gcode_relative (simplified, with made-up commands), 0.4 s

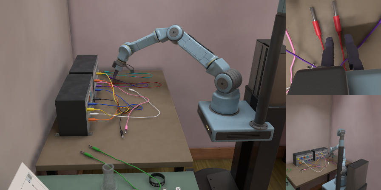R 683 -346 59, 42 1 -91, 2 -100 0, 20. Base. Camera 621 1401 748, -6 -90 -43, -100 7 1

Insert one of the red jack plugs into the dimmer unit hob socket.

G91 G1 X16.3 Y-0.5 Z-37.6 A0.0 B-0.1 C0.6 S19.7
